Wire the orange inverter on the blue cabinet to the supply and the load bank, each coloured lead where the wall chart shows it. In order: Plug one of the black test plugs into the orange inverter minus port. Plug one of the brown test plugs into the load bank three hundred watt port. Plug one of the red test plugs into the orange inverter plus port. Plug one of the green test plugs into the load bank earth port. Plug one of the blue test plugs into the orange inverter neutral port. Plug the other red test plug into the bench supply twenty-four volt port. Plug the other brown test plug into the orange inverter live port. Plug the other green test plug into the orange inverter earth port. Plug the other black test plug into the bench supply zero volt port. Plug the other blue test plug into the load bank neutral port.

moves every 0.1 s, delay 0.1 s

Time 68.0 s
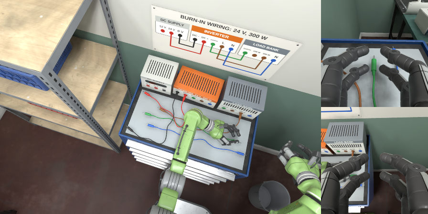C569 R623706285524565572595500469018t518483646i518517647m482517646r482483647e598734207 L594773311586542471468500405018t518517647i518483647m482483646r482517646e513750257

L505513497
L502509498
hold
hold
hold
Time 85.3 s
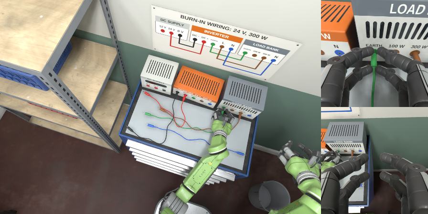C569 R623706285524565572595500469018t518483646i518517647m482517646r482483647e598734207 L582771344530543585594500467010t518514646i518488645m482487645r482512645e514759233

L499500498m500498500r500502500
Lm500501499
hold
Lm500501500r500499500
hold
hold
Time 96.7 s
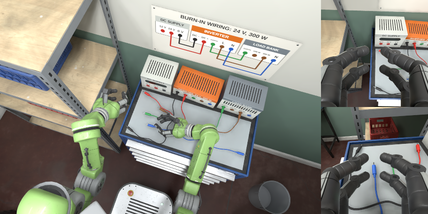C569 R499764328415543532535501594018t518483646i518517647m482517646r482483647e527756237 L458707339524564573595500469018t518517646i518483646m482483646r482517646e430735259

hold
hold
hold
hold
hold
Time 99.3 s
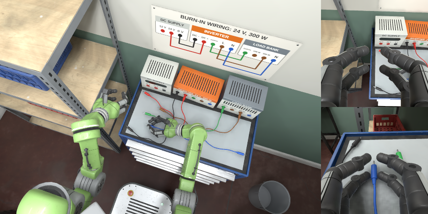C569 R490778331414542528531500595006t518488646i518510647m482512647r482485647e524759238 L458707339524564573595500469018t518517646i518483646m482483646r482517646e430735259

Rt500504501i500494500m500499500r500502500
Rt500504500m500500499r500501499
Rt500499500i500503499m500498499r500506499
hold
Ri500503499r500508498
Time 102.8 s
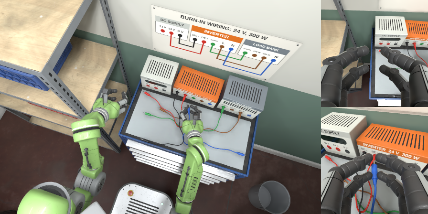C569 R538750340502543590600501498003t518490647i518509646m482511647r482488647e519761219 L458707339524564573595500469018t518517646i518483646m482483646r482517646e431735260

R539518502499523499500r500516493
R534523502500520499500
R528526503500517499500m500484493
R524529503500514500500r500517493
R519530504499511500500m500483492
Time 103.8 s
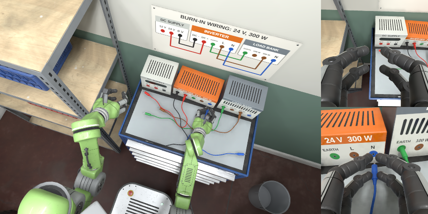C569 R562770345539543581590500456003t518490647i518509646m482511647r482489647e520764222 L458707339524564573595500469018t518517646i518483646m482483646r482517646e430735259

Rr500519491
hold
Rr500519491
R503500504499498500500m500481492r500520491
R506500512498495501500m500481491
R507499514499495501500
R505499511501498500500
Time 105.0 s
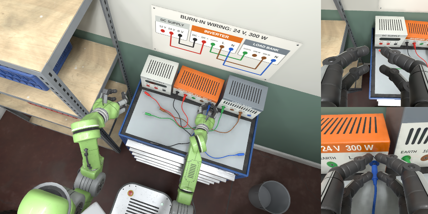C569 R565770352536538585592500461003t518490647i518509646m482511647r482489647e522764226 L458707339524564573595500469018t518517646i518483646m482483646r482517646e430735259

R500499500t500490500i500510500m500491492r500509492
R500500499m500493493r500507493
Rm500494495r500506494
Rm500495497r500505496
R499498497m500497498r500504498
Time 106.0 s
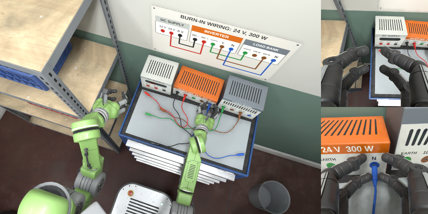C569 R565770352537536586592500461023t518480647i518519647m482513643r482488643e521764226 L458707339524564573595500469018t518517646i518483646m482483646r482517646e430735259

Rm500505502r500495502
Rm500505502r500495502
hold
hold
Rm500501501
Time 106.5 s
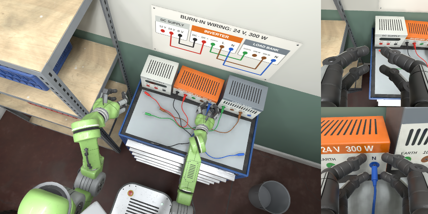C569 R565770352537536586592500461023t518480647i518519647m482518646r482482646e521764226 L458707339524564573595500469018t518517646i518483646m482483646r482517646e430735259

R499500497499500500500r500499500
R496501492496500502500m500501500
R494502489494499503500
R496501492
R499500496498500500500
R500499499
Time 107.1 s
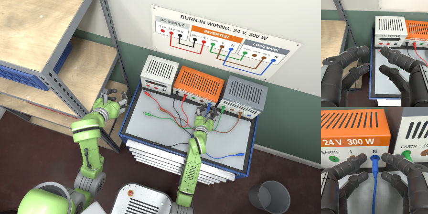C569 R563771349535541584592500462023t518480647i518519647m482519646r482481646e521764224 L458707339524564573595500469018t518517646i518483646m482483646r482517646e430735259

Rt500504500i500497500m500496500r500503500
Rt500505498i500494498m500494498r500506498
Rt500501500i500499500m500500501r500500501
Rt500503499i500496499m500497499r500503499
Rt500509497i500487495m500487495r500513495
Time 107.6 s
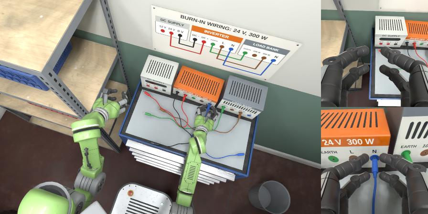C569 R563771349535542584592500461016t518484646i518516646m482517646r482483646e521764225 L458707339524564573595500469018t518517646i518483646m482483646r482517646e430735259

Rt500502501i500499501m500497501r500502501
Rt500501502i500499502m500499502r500501502
Rt500500502i500501503m500506502r500494502
Rt500504501i500497501
Rt500505500i500495500m500503500r500497500
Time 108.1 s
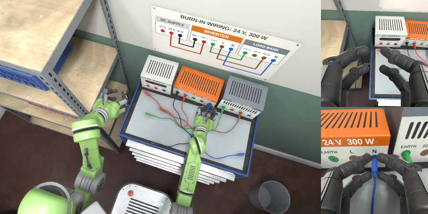C569 R563771349535542584592500461006t518489647i518511647m482513646r482486646e521764225 L458707339524564573595500469018t518517646i518483646m482483646r482517646e430735259

Rt500506500i500495500
Rt500504499i500496499m500499500r500501500
Rt500513494i500482491m500481493r500519493
Rt500502499i500496499m500497500r500503500
Rt500501500i500498500m500498501r500502501
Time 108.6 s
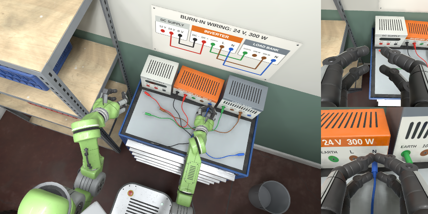C569 R563771349535542584592500461000t518495646i518506646m482509645r482491645e521764225 L458707339524564573595500469018t518517646i518483646m482483646r482517646e430735259

R500499499t500510495i500485493m500489495r500511495
R500499501499500499500t500522487i500469480m500473484r500527484
R501499504497499493500t500531479i500459468m500462472r500538473
R502500507495498487500m500463474
R503500510494497484500t500529480i500460469m500464474
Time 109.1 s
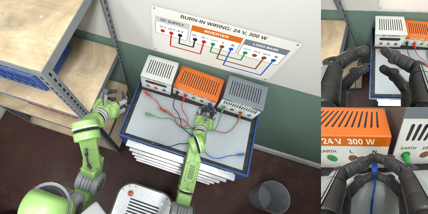C569 R563771350537542583592493462000t518496646i518505646m482508645r482492644e521764225 L458707339524564573595500469018t518517646i518483646m482483646r482517646e430735259

R505500511496496487500t500528481r500536475
R508500511501496499500
R511500510505496511500
R511499509507497518500
R509500509507498519500m500464475
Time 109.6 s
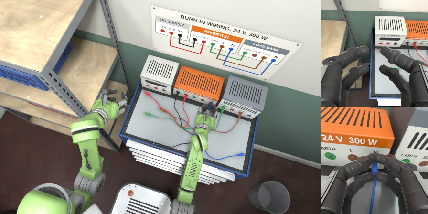C569 R566771352533543584594490468000t518496646i518505646m482508644r482491644e522763228 L458706339524564573595500468018t518517646i518483646m482483646r482517646e430735259

R508500508507499519500
R506500507506500514500
R502500506502500501500
R499500505498500490500
R497499502497500489500
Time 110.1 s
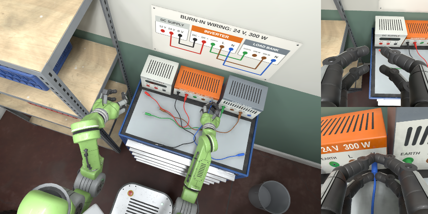C569 R568771354525543587595509469000t518496646i518505646m482508644r482491644e525762229 L458706339524564573595500469018t518517646i518483646m482483646r482517646e430735260

R497499499499500493500
hold
hold
hold
hold
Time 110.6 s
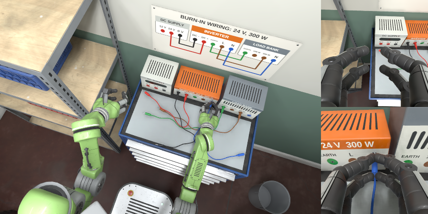C569 R567771354528542586595500469000t518496646i518505646m482508645r482492645e524763229 L458707339524564573595500469018t518517646i518483646m482483646r482517646e430735260

Rt500526483i500463473m500466477r500534478
R499499498t500512492i500479487m500481489r500519489
Rt500493499i500503498m500502499r500499499
Rt500485501i500514501m500511502r500489502
Rm500513502r500487502
R499497498t500495501i500507501m500507502r500493502
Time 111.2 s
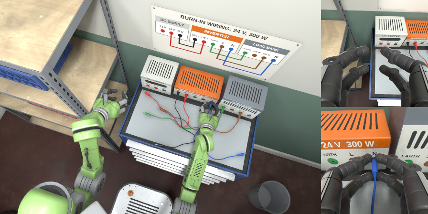C569 R567771353528542586595500469010t518486646i518512646m482514645r482486645e524763228 L458707339524564573595500469018t518517646i518483646m482483646r482517646e430735259

R499489495t500499500i500502500m500501501
R496481492500499500500r500502500
R488477490500496500500
R477479490500492499500r500501500
R467481491500488499500
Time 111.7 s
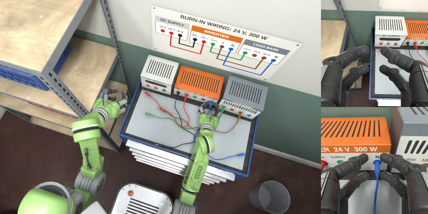C569 R564764350525542587596500472018t518483646i518517646m482518647r482483646e523762227 L458707339524564573595500469018t518517646i518483646m482483646r482517646e430735259

R459485493500484499500
R451490497500480499500
R444494501501476498500
R440498506501474498500
R439501511501473498500
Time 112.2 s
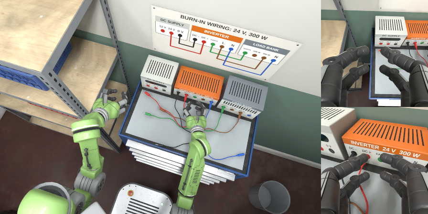C569 R539758349497541591600497504018t518483646i518517646m482517647r482483646e521762223 L458707339524564573595500469018t518517646i518483646m482483646r482517646e430735259

R441503516500472498500
R443504521500472498500
R446506525500472499500
R449508528501473499500
R452509530501474498500
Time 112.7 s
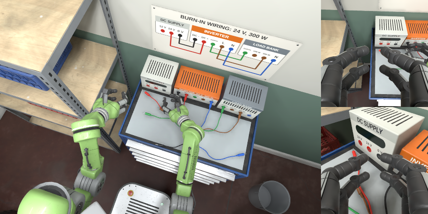C569 R509761359458542581587493549018t518483646i518517646m482517647r482483646e522759234 L458707339524564573595500469018t518517646i518483646m482483646r482517646e430735259

R456511529501477498500
R463515523500483499500
R472518515500489500500
R484513507500494500500
R494505502
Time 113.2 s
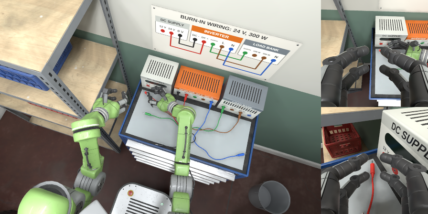C569 R490768371436542564568491573018t518483646i518517646m482517647r482483646e522753253 L458707339524564573595500469018t518517646i518483646m482483646r482517646e430735259

hold
hold
R496504503499504501500
R492509508497507503500
R489512510496508504500
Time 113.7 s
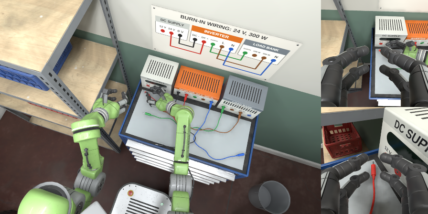C569 R488770372437542565569493572018t518483646i518517646m482517647r482483646e521752255 L458707339524564573595500469018t518517646i518483646m482483646r482517646e430735259

R491510509497508503500
R492511506498506502500
R495511503499504502500
R496509501499500501500
R498506499500497500500
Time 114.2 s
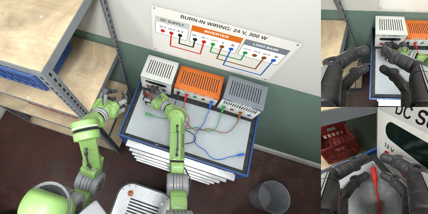C569 R484776376442542569576500565018t518483646i518517646m482517647r482483646e518753255 L458707339524564573595500469018t518517646i518483646m482483646r482517646e430735259

R498504498500496500500
R499505497500496500500
R499503498500497500500
hold
hold
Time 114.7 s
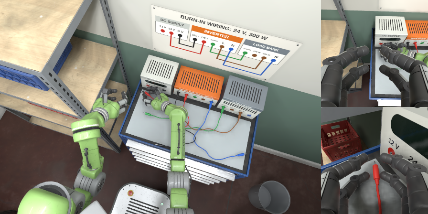C569 R484778376438542566572499569018t518483646i518517646m482517647r482483646e519752257 L458707339524564573595500469018t518517646i518483646m482483646r482517646e430735259

Rt500502500i500498500m500497499r500502500
Rt500504500i500496500m500494499r500505500
Rt500504500i500496500m500494500
Rt500504500i500496500r500505500
Rt500504500i500496500m500496500r500506500
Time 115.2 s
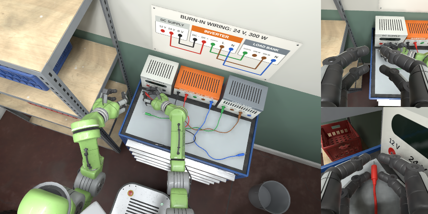C569 R483778376437542566572500569011t518487646i518514646m482513647r482485647e519752257 L458707339524564573595500469018t518517646i518483646m482483646r482517646e430735259

Rt500504500i500496500m500497500r500506500
Rt500504500i500496500m500499499r500501499
Rt500504500i500496500m500500499
Rt500504500i500495500
Rt500502500i500498500m500499500r500502499
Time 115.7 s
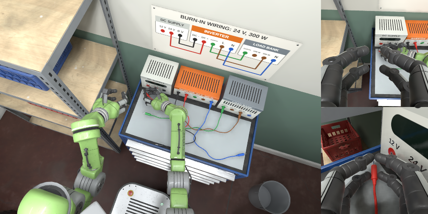C569 R483778376437542566572500569000t518493646i518508647m482513647r482486647e519752258 L458707339524564573595500469018t518517646i518483646m482483646r482517646e430735259

Rt500502499i500496498m500494498r500507498
Rt500500499i500498499m500495499r500506499
Rt500498499i500501499m500497499r500505499
R501500499t500497500i500503500m500498500r500504500
R500498498
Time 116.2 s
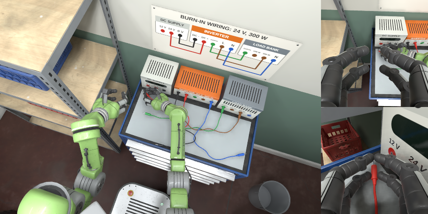C569 R483778376437542566572500569000t518492646i518507646m482512647r482487647e519752257 L458707339524564573595500469018t518517646i518483646m482483646r482517646e430735259

R499490493m500497500
R496481488m500496499r500505498
R495475485r500505498
R495476485m500495498r500506498
R497484490m500494498
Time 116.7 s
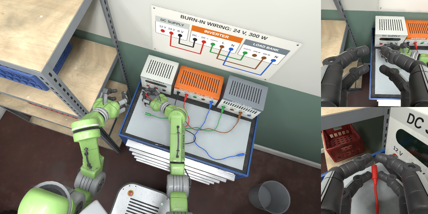C569 R482771371438543566572499569003t518490646i518510646m482513648r482488647e518753254 L458707339524564573595500469018t518517646i518483646m482483646r482517646e430735259

Rr500506498
R500500499m500493498r500507498
hold
Rm500492497r500508497
hold
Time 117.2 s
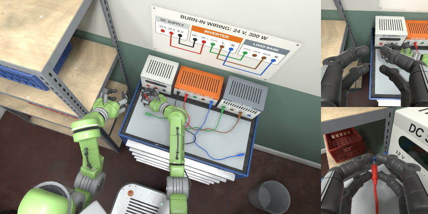C569 R482769370438543566572500569003t518490646i518510646m482512648r482488648e518753252 L458707339524564573595500469018t518517646i518483646m482483646r482517646e430735259

R500498498500501500500
R500496495500510500500m500491496r500509496
R501493493500519500500
R501490490500524500500m500490496
R501488490500525500500r500510496
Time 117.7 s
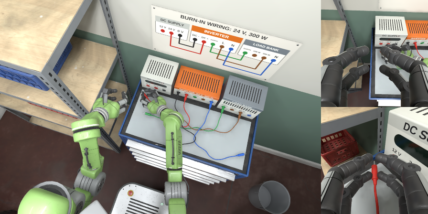C569 R482767369450543575583500556003t518490646i518510646m482512647r482488647e516755247 L458707339524564573595500469018t518517646i518483646m482483646r482517646e430735259

R501489490501526500500
R501489491501526500500m500489496
R502490492500525500500r500511496
R502491493500525500500
R504493494500526500500m500488495r500512495
